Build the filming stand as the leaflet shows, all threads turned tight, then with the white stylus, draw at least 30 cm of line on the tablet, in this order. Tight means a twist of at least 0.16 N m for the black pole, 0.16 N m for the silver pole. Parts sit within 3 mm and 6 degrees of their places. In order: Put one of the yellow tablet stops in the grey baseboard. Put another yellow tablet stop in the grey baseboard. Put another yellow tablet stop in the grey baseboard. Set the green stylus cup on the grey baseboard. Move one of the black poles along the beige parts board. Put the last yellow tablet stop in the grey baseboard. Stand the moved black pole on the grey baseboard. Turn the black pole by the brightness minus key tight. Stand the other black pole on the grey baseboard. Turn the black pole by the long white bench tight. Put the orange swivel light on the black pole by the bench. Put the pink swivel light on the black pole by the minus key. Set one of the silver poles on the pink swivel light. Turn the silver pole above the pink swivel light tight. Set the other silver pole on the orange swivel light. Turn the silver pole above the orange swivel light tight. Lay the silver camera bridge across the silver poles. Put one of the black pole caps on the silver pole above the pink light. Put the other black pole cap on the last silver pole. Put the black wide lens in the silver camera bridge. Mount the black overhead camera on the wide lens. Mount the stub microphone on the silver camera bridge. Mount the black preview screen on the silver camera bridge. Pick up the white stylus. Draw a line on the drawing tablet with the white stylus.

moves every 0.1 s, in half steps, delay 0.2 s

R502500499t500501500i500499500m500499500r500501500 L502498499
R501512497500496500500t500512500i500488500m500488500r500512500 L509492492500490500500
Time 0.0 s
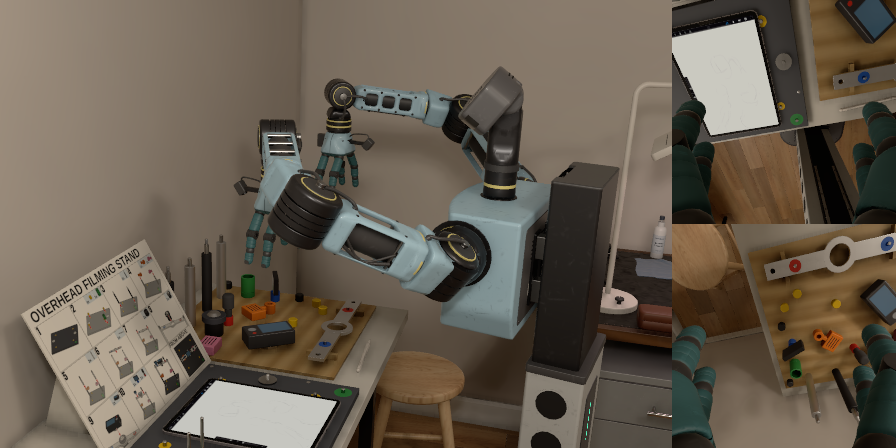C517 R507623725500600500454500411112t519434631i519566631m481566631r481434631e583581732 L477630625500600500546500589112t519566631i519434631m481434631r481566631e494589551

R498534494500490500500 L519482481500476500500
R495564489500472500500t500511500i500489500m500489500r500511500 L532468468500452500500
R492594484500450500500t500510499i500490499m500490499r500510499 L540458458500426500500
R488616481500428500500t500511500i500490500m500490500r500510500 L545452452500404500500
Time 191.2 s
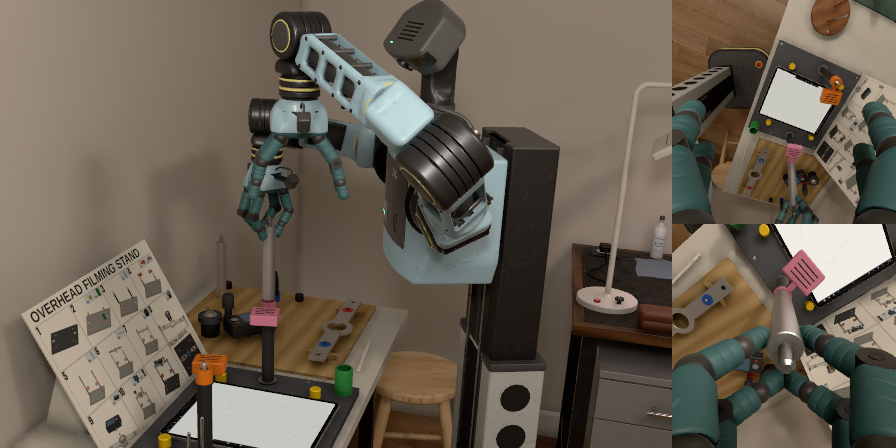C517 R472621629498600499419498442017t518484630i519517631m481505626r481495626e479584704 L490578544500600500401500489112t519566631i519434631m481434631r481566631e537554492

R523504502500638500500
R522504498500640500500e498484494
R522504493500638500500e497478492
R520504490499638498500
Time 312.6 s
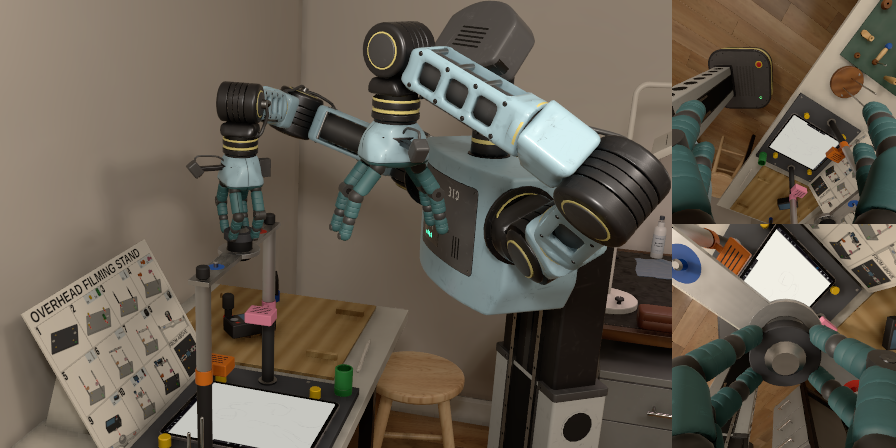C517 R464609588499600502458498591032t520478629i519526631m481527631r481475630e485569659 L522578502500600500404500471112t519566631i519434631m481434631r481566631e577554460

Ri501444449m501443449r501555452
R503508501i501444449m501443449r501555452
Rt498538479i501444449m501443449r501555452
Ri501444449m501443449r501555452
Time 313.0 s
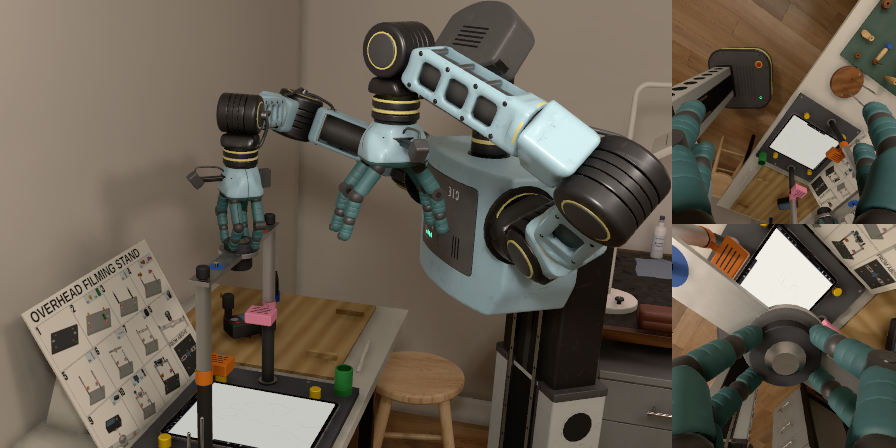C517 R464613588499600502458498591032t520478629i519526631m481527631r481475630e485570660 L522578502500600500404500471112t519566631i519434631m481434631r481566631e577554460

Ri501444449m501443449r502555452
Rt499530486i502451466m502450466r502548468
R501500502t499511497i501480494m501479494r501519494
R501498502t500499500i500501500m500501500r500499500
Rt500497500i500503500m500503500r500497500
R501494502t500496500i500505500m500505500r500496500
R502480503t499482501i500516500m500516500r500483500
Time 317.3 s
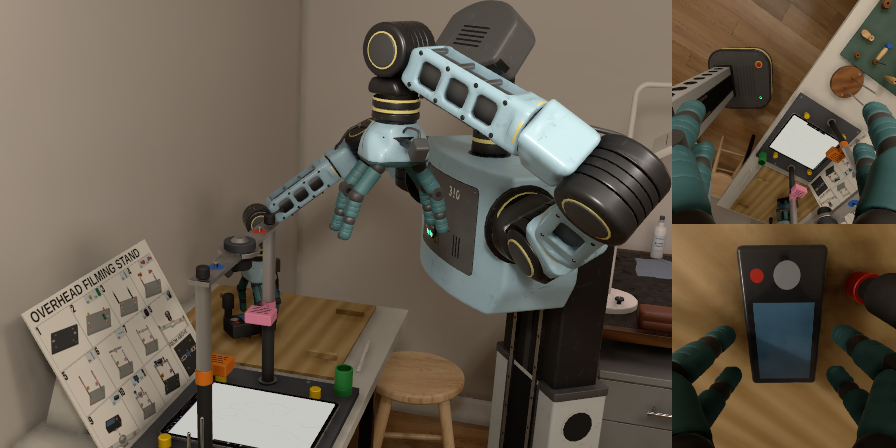C517 R464692690500600500450500587070t519457631i519543631m481543631r481457631e525591698 L521578503500600500404500471112t519566631i519434631m481434631r481566631e577553460

R504500500499500503500
R502498499
hold
Rt500506500i500495500m500494500r500506500
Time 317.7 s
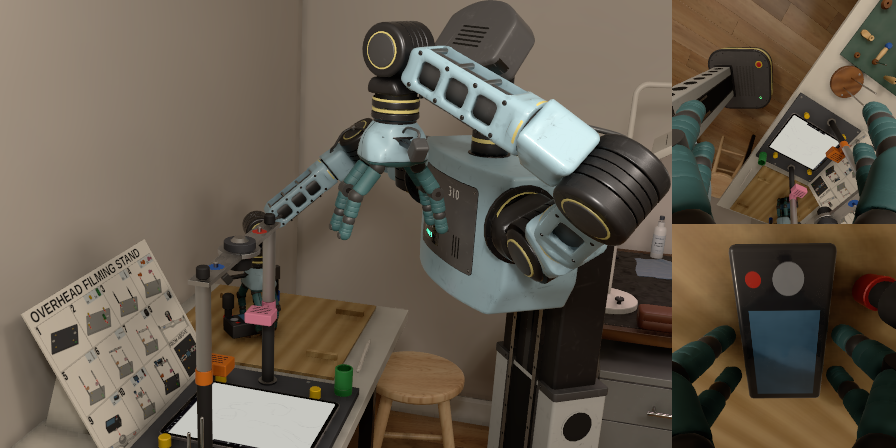C517 R464695690500600500450500587070t519457631i519543631m481543631r481457631e523592697 L522578503500600500404500471112t519566631i519434631m481434631r481566631e577553460

R502500499t500512500i500488500m500488500r500512500
Rt500512500m500488500r500512500
R502500499t500512500i500488500m500488500r500512500
Rt500501500i500499500m500498500r500501500
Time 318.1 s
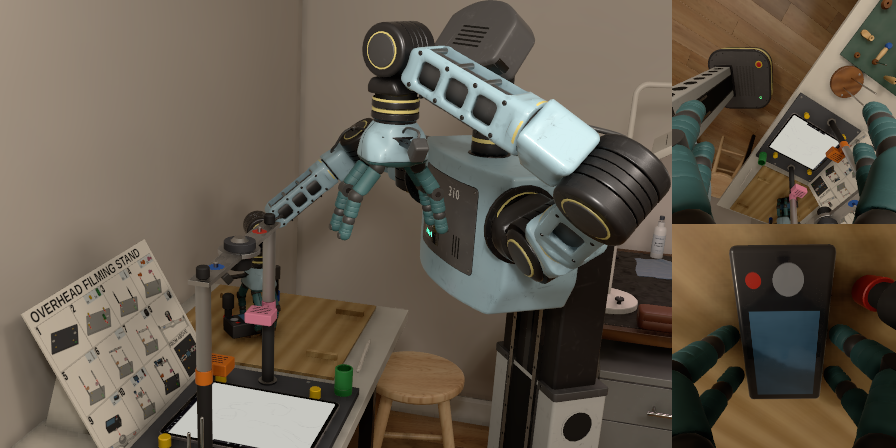C517 R464695690499600500450500587066t519460631i519541631m481541631r481459631e523592697 L521578503500600500404500471112t519566631i519434631m481434631r481566631e577553460

Rt500519495i500470492m500470492r500528492
Rt500536486i500447473m500447473r500551474
Rt500547475i500437453m500437453r500562454
R502494499
R502476499500502500500t500545476
R500450496500506500500r500560455
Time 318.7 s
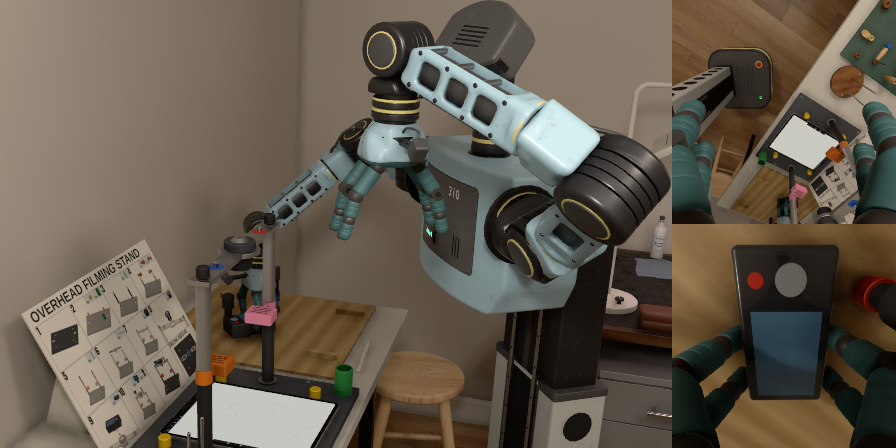C517 R464695690499600500450500587050t519468630i519534631m481534631r481468631e523592697 L521578503500600500404500471112t519566631i519434631m481434631r481566631e577553460

R496414486500518500500
R492386472500530500500
R485370458500544500500
R482368445500554500500
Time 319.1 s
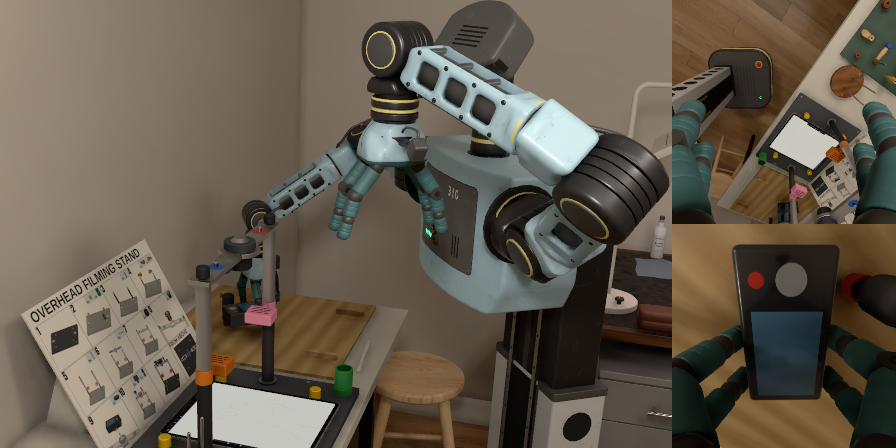C517 R463686689500600500455500590050t519468630i519534631m481534631r481468631e527591699 L521577503500600500404500471112t519566631i519434631m481434631r481566631e577553460

R477372434500562500500
R478376424500568500500
R477380415500570500500
R478384410498570501500
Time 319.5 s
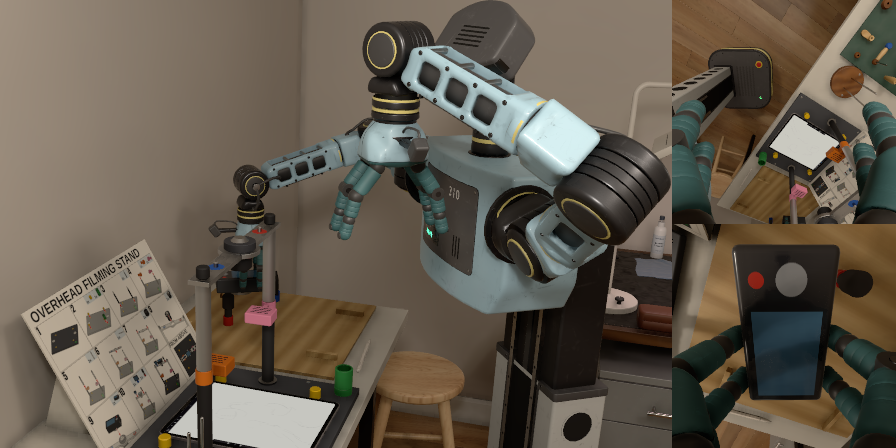C517 R459664679499600500486500599050t519468630i519534631m481534631r481468631e531589700 L521578503500600500404500471112t519566631i519434631m481434631r481566631e577553460

R481388403498570501500
R483390399498570501500
R487394394499570498500
R488398392499568498500
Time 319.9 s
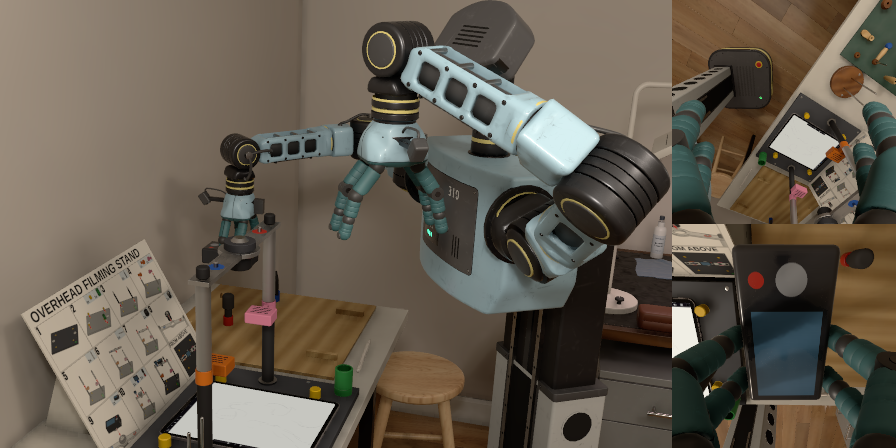C517 R455644664499600500529500596050t519468630i519534631m481534631r481468631e525588698 L521578503500600500404500471112t519566631i519434631m481434631r481566631e577553460

R493402388500568500500e424472459
R495404385498568501500e424464451
R500406381498570501500e425458446
R505410381498570501500e428454439
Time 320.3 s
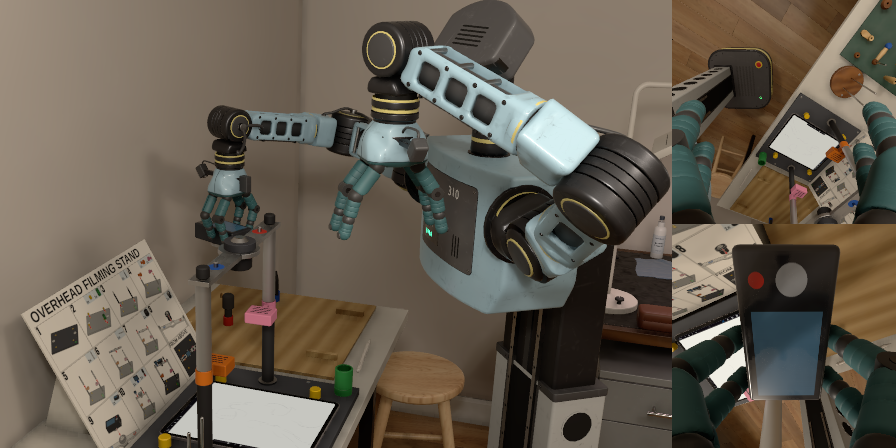C517 R452627645500600501565500576050t519468630i519534631m481534631r481468631e513585693 L521577503500600500404500471112t519566631i519434631m481434631r481566631e577553460

R509414380500570500500
R514418377500568500500
R518424375500568500500
R524428373498568501500
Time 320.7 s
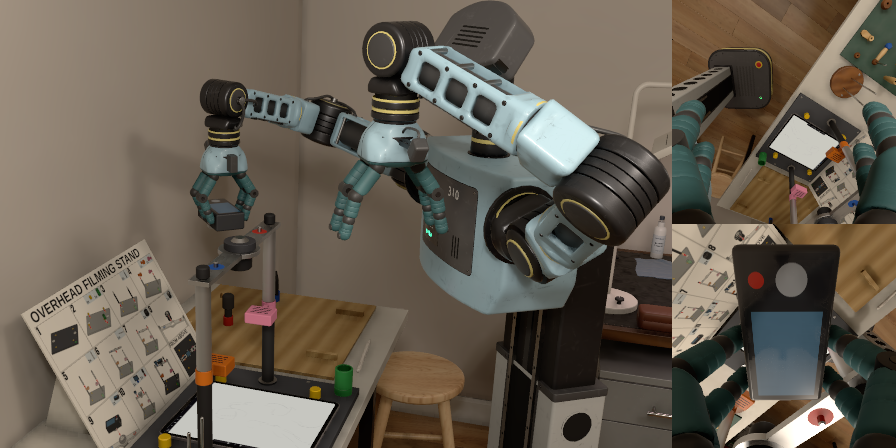C517 R452611625500600501591500542050t519468630i519534631m481534631r481468631e501578683 L521578503500600500404500471112t519566631i519434631m481434631r481566631e577553460

R530436372498568501500
R537444372498566501500e462448408
R541464379498558501500e472452411
R542484390498546501500
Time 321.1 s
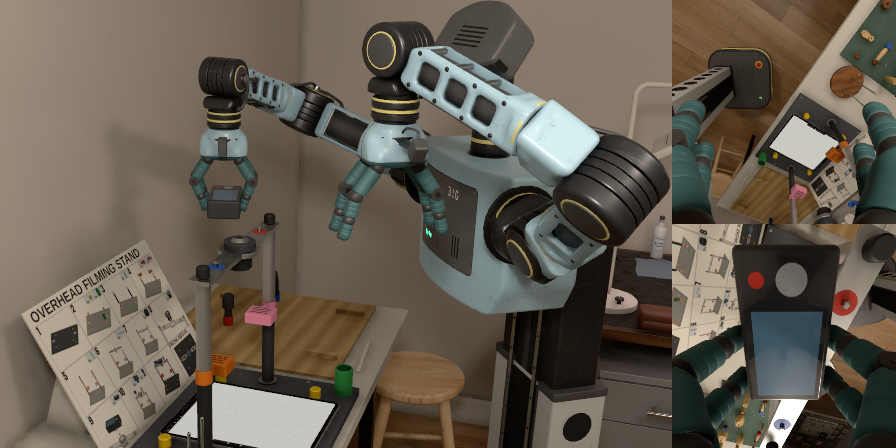C517 R456599602499600501600501502050t519468630i519534631m481534631r481468631e490569669 L521578502500600500404500471112t519566631i519434631m481434631r481566631e577553460

R535508421497532499500
R524522452497518499500
R513524480
hold
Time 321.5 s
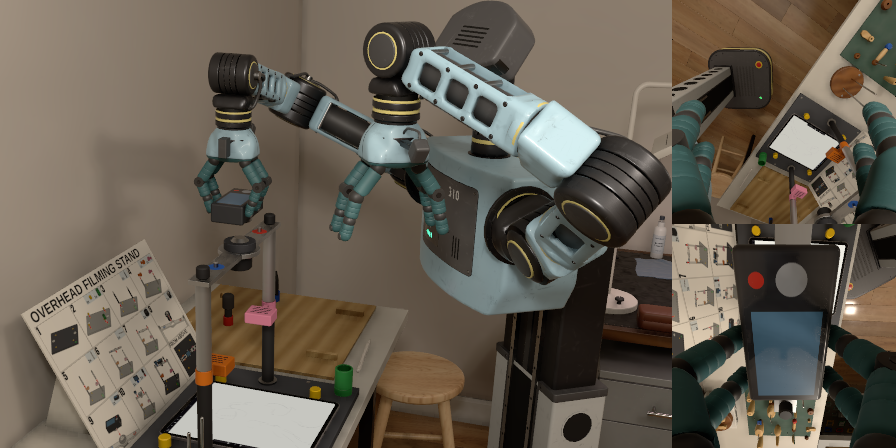C517 R461597585499600501597501477050t519468630i519534631m481534631r481468631e486562655 L522578502500600500404500471112t519566631i519434631m481434631r481566631e577554460

hold
hold
hold
hold
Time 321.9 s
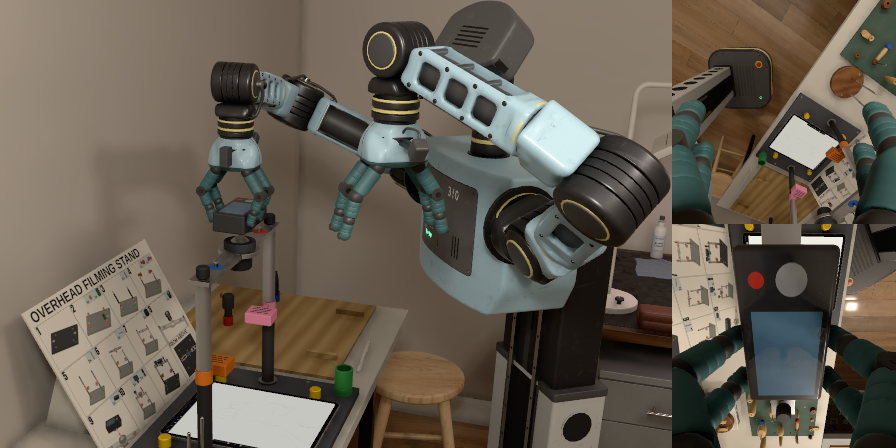C517 R463600583499600500597500474050t519468630i519534631m481534631r481468631e485563654 L521578502500600500404500471112t519566631i519434631m481434631r481566631e577554460

hold
R502498503
R502498506
hold
R502498503
hold
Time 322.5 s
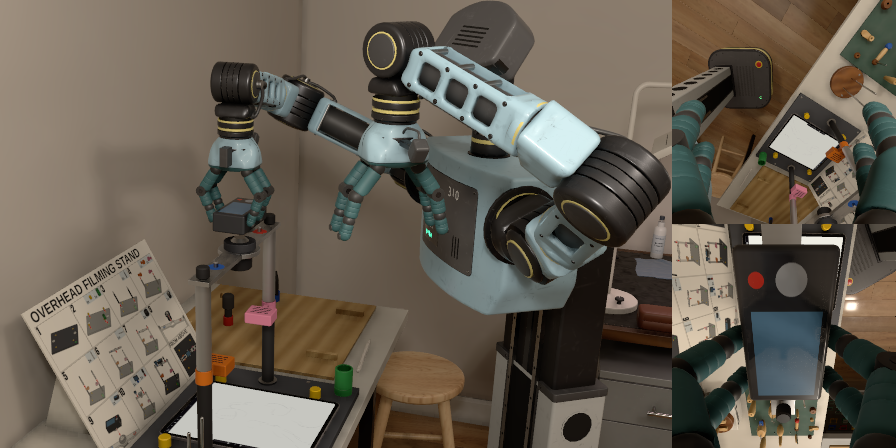C517 R463600583500600500597500474050t519468630i519534631m481534631r481468631e485563654 L522578502500600500404500471112t519566631i519434631m481434631r481566631e577554460

R503498501
hold
R501502502502502499500
R500510504502500496500
R499514506
R499514506
R499514503
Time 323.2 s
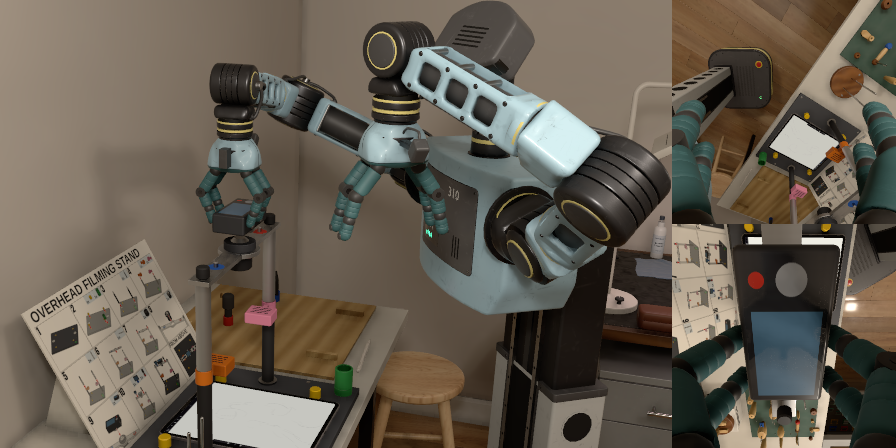C517 R463601583500600500596500474050t519468630i519534631m481534631r481468631e485564654 L522578502500600500404500471112t519566631i519434631m481434631r481566631e577554460

R502520503
R504528502
R504532502
R503528501
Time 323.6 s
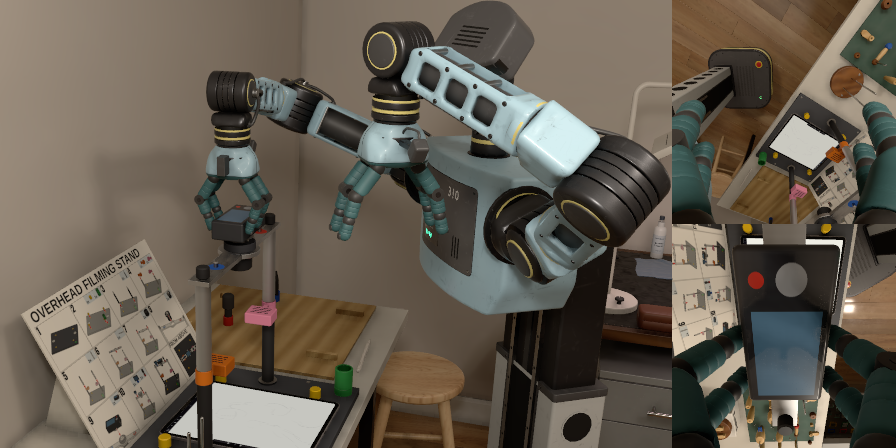C517 R462604584501600501597499474050t519468630i519534631m481534631r481468631e485565655 L521578502500600500404500471112t519566631i519434631m481434631r481566631e577554460

R501526502
R499520503
R499510503
R499504503
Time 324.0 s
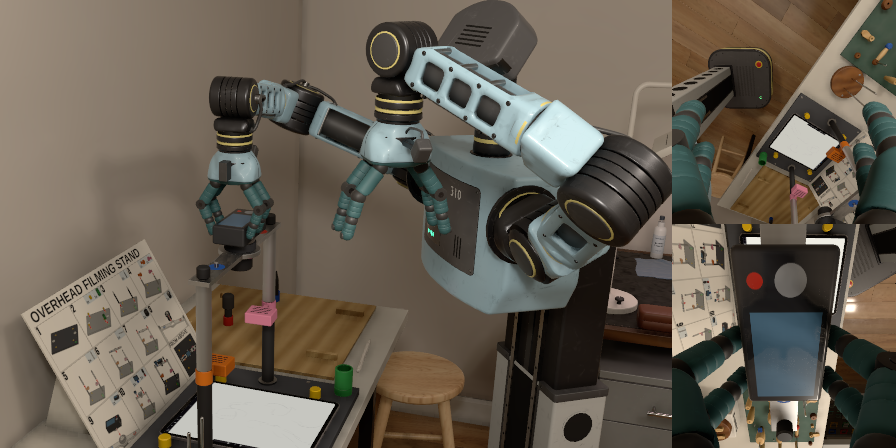C517 R463606584500600500597500474050t519468630i519534631m481534631r481467631e484566655 L522578502500600500404500471112t519566631i519434631m481434631r481566631e577553460

R499498503
R501496502
hold
R504496502
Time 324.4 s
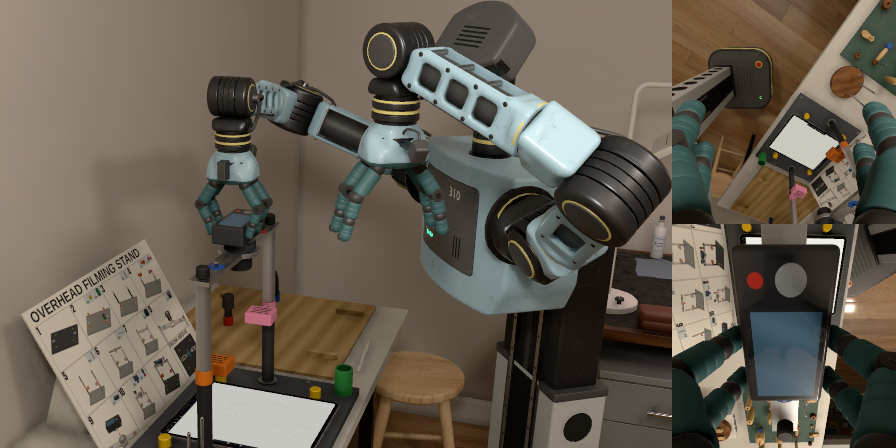C517 R462606584501600501597499474050t519468630i519534631m481534631r481467631e484566655 L521578502500600500404500471112t519566631i519434631m481434631r481566631e577554460

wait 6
Rt500525492i500461485m500461485r500538485
R504494502t500501500i500500499m500501500r500501500
Rt500498500i500502500m500502500r500498500
R503488501t500496500i500504500m500504500r500496500
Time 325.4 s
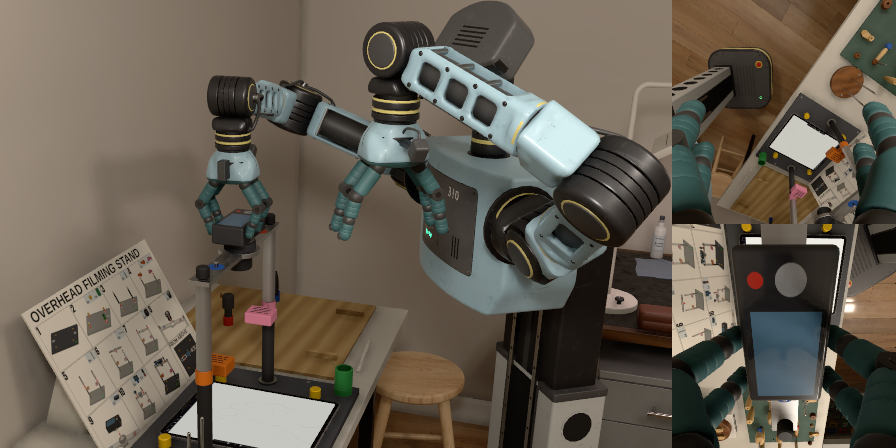C517 R462606584501600500597499474050t519468630i519534631m481534631r481467631e485566655 L521578502500600500404500471112t519566631i519434631m481434631r481566631e577554460

R503468501500496500500t500491500i500507500m500507500r500491500
R503448501500490500500t500490501i500508500m500508500r500490500
R503436501499478503500t500493501i500505500m500505500r500493500
R503438501499470503500t500498501i500502500r500497500
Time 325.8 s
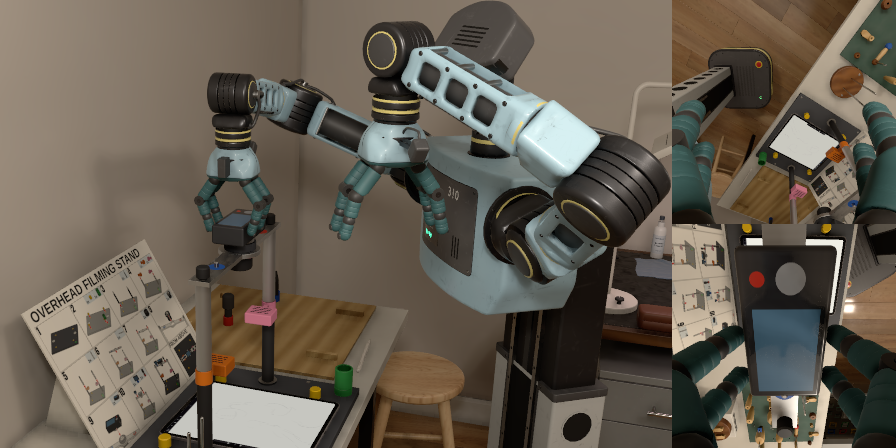C517 R462604584501600501597499474060t519463630i519539631m481539631r481463631e485565655 L522578502500600500404500471112t519566631i519434631m481434631r481566631e577554460

R503456501499476503500
hold
R502492503
hold
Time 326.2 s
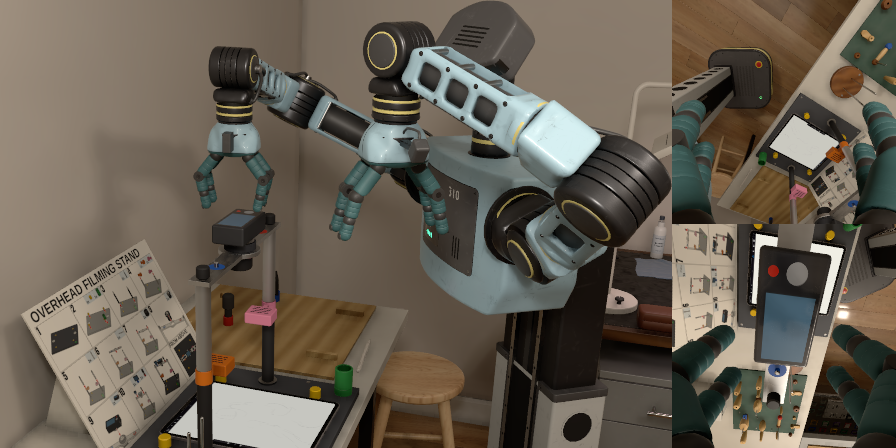C517 R462594584500600500599500487071t519456631i519544631m481543631r481456631e485562653 L522578502500600500404500471112t519566631i519434631m481434631r481566631e577554460

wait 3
R501500502
R500502500
hold
hold
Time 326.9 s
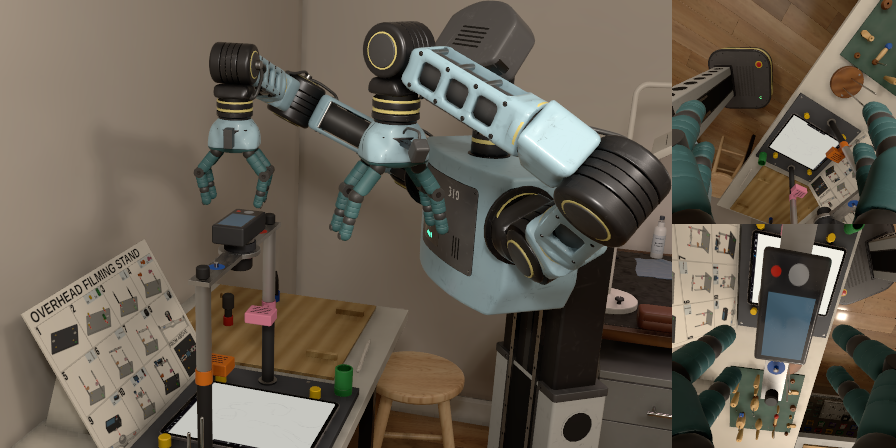C517 R462592584500600500599500490071t519457631i519544631m481543631r481456631e485561653 L522578502500600500404500471112t519566631i519434631m481434631r481566631e577554460

hold
R501484513t500506500i500494500m500494500r500506500e509484506
R498472530t500512500i500488500m500488500r500512500e518474517
R493476564t500512500i500488500m500488500r500512500e524486544
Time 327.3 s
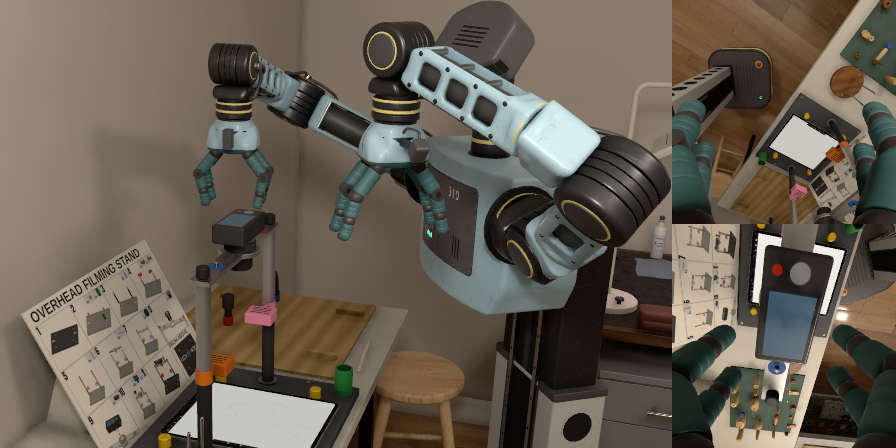C517 R462593584500600500599500490071t519457631i519544631m481543631r481456631e485561653 L522578502500600500404500471112t519566631i519434631m481434631r481566631e577554460

R488496596t500501500i500498500m500498500r500502500e525510569
R482522621t500513497i500480496m500480496r500520496e528532589
R481542633t500504500i500495500m500496500r500505500
R480558636t500517496i500475494m500475494r500525494
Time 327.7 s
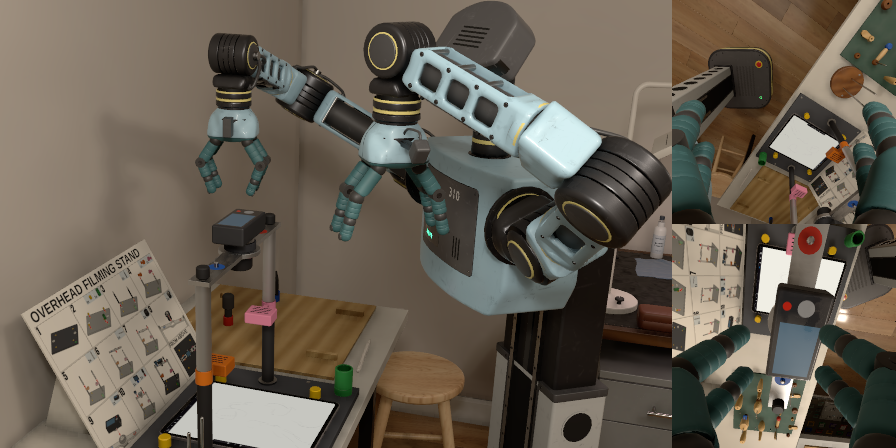C517 R461590592500600500599500490050t519467631i519534631m481533631r481466631e489559659 L522578502500600501404500471112t519566631i519434631m481434631r481566631e577554460

R481566633t500497501i500504501m500504501r500496501
R481572631
R482574628
R482578625
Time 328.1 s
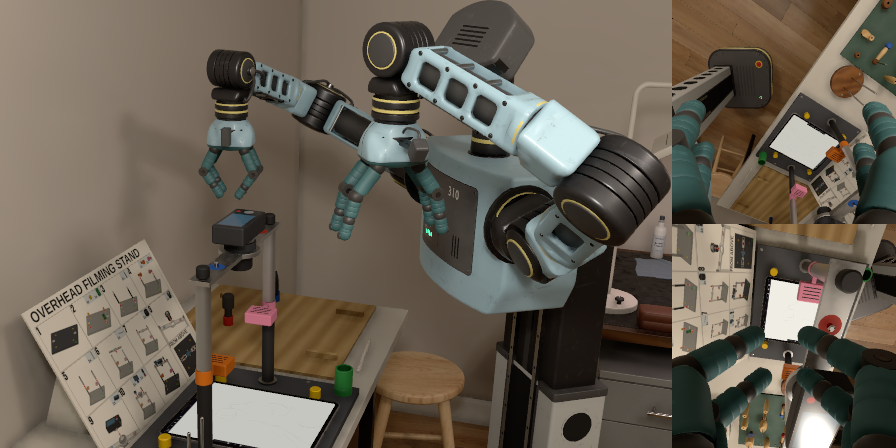C517 R457599615500600499599500490023t519479629i519518629m481518629r481482629e496569677 L521578503500600500404500471112t519566631i519434631m481434631r481566631e577554460

R481582623
R482586621
R482588621
R483592618
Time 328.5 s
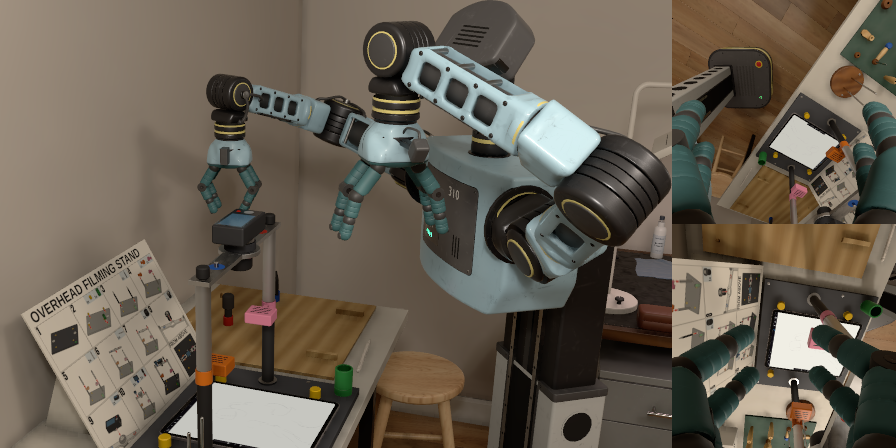C517 R453614640500600499599500490042t519471631i519528631m481528631r481472631e507579689 L522578503500600500404500471112t519566631i519434631m481434631r481566631e577554460

R484594617
R484596612
R484598612
R483602608
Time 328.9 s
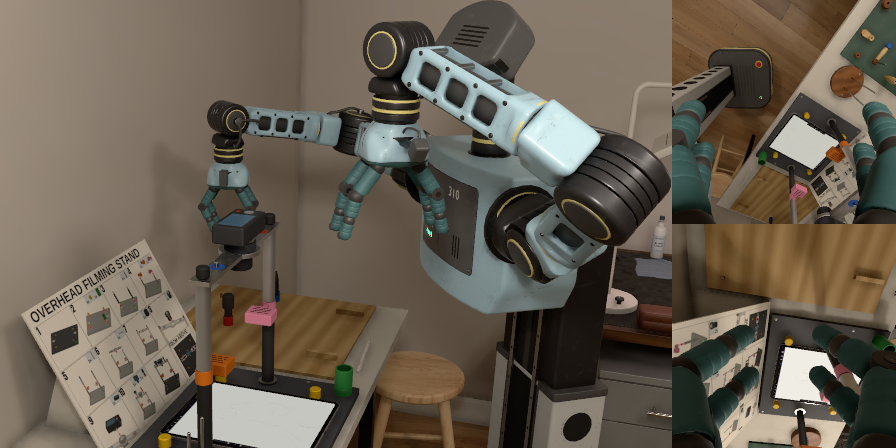C517 R451628658500600499599500490042t519471631i519529631m481529631r481471631e517585695 L522578503500600500404500471112t519566631i519434631m481434631r481566631e577554460

R484608605
R486612597
R487616591
R488618579
